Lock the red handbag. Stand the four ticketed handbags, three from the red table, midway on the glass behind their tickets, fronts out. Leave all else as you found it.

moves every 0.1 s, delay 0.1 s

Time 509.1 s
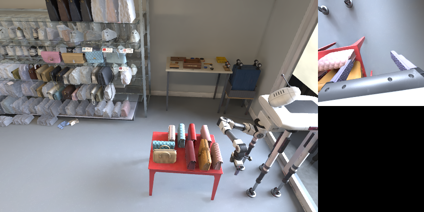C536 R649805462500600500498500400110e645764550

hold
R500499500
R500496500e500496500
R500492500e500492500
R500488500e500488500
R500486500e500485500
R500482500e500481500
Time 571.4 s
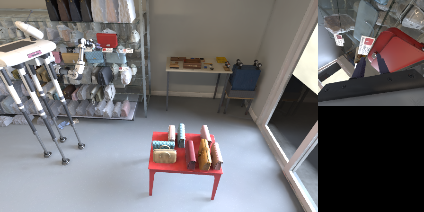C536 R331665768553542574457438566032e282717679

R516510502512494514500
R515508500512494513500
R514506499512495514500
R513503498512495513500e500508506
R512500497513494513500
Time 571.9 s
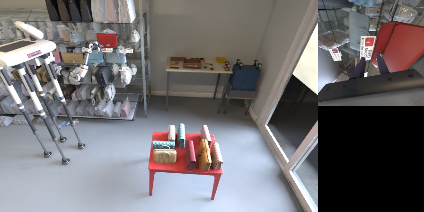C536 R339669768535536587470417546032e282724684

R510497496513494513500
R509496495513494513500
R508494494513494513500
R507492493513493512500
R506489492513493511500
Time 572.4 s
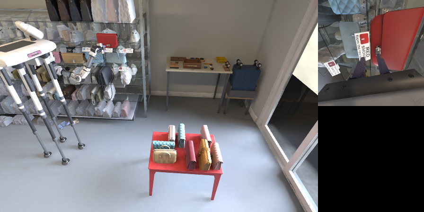C536 R344667766518520596487404523032e282727689

R506488491513493510500
R504489493511495509500
R503492495508496507500
R501495497
hold
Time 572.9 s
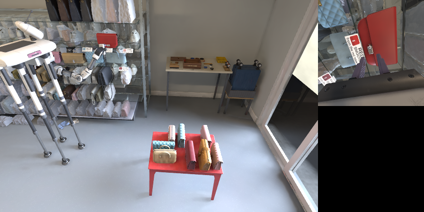C536 R346662762507504600500400504032e283727692

R500499499500500500500
hold
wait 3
R500501501
hold
hold
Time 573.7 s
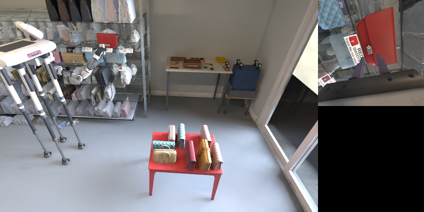C536 R346662762507504600500400504032e283727692

hold
R501502510501501500500
R502503521e501502506
R502505529500502500500
R502504529500502500500
R502504526500502500500
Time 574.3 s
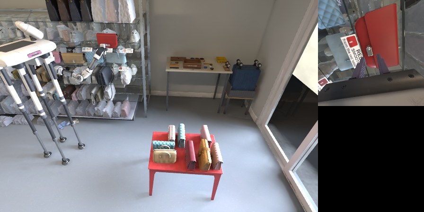C536 R347664770509504600500400504032e284728695

R502504523
R502503518500501500500
R502501515
R502500512
R501500513
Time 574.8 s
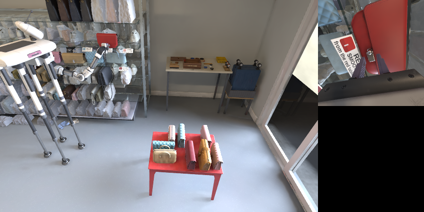C536 R348665780510503599501400503032e284728700

R501501513
R501501512
hold
hold
hold
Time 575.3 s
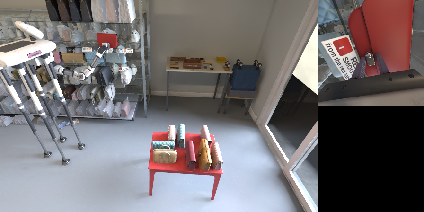C536 R348665785510503599501400503032e285728703

R500500501500500500491
hold
hold
hold
hold
hold
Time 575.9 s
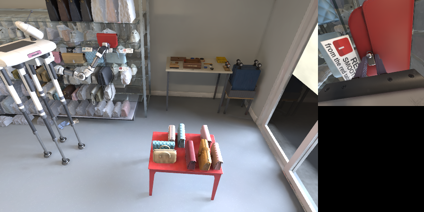C536 R348665785510503599501400503024e285728703

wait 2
R499499500500500496500
R499499500500500492500
R499498500499500487500
R499497501498500484500e500498498
R499497501498499482500
R499497500498499481500
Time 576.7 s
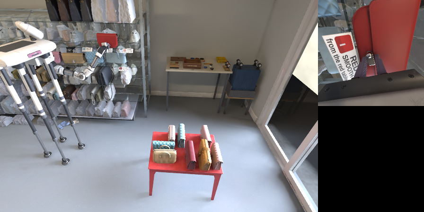C536 R348664785511504599481402506024e285728702

R500498500499500481500
R499498500499500481500
R499498500499500481500
R499498500498500481497
R499498500498500481500
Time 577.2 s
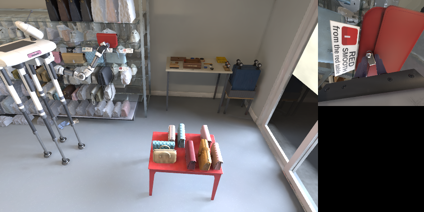C536 R348663785512503599450414508024e285728703

R499498500498499481490e500499498
R499498500498499481500
R499498500498500481500
R499499500499500481500
R499499500499500481500
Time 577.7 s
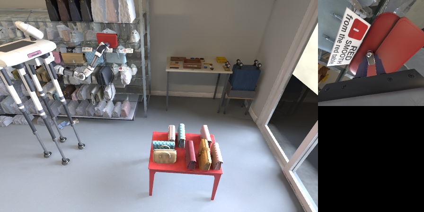C536 R347663785513502599424435511021e285729703

R499499500498500481500
R499499501498500481500
R499499501498500481500
R499499500498500481500e500499496
R499499500498500481500
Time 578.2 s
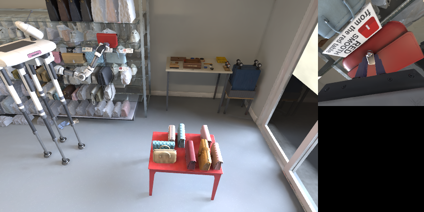C536 R346662785513501599408464512021e284729703

R499499500498500481500
R498499501498500481500
R498500501498500481500
R498500501499500482500
R498500501499500483500
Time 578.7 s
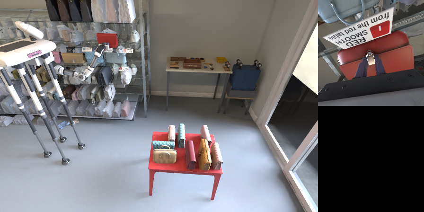C536 R346662785513500599401496513021e284730703

R499500500499500486500
R500501500499500489500
hold
hold
hold
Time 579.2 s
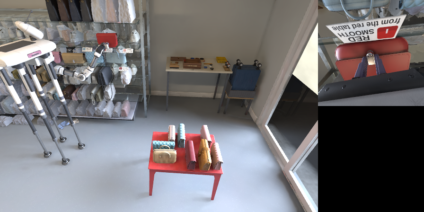C536 R345661785513499599402512513022e284731704

R501502501499501498540
R501502501499501498540
R501502501499501499540
R501502501499500499540
R500501500499500499540
R499500500499500499540
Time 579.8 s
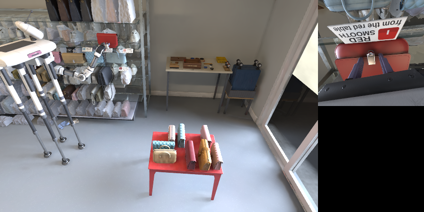C536 R345662786513499599402514513059e284731704

R500500500500501500540
R501500500500500500527
hold
hold
R499499495
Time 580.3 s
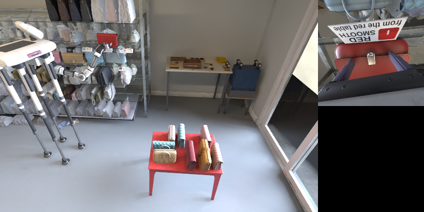C536 R345662786513500599402514513100e284731704

R499498486
R499497480499500501500
R500497482497500502500
R500497490494499503500e503485489
R501497498492499505500
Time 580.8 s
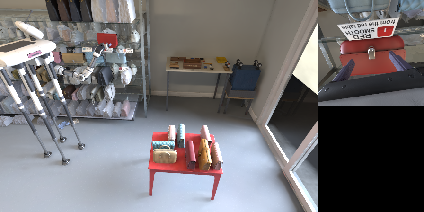C536 R345661779513504599402512512100e284728700

R501496502492499505500
R501497504491499505500
R501497504491499505500
R501497503491499505500
R501497505493499505500
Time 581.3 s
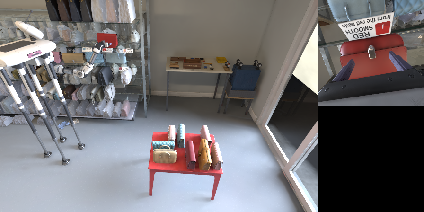C536 R345659780510520598400505509100e287717699

R501498509495500503500
R501499513497500502500
R501500515
R501500516
R501500516
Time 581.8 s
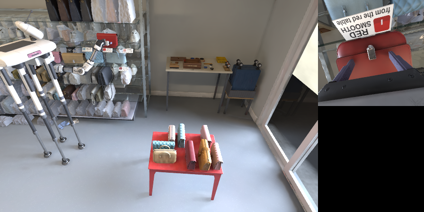C536 R346658786508525596400502508100e288712703

R501500517
R501501517
R501501517
R501501516e501495505
R501500517e501494506
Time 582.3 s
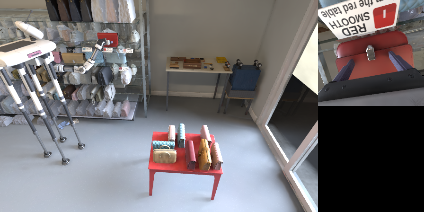C536 R346658794508525597400501508100e289710708

R501500516
R501500516
R501501516
R501500513
hold
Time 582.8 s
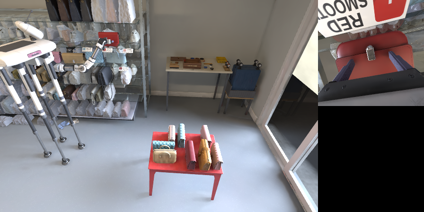C536 R347659802508525597400501508100e289708712

hold
hold
R499498488
R498495474
R497492457499500500500
R497490448e499497471
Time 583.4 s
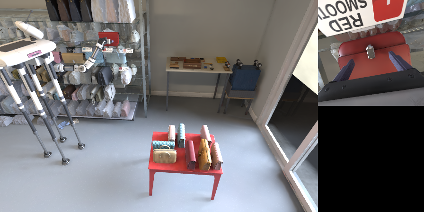C536 R346657796508525596400502508100e289709707

R496489443497500501500e498492468
R496489442494500501500e497485469
R495489441492500501500e496481471
R495490443491499501500e495480472
R493500460492499502500
